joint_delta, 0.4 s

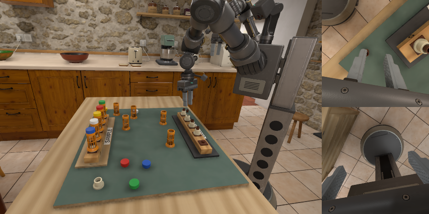R joints 149 2 -96 112 -57 52 -147, 318 14 1144, 0 0 -100, 0 -100 0, 110. L joints -25 129 12 143 -57 14 148, 289 416 917, -15 3 -99, 16 99 1, 31. Torso joints 647. Base. Camera -49 1160 1222, 52 -76 -38, -82 -58 5

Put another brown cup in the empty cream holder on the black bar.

R500501500501500500500500 L425528533497532476527500 B500500500
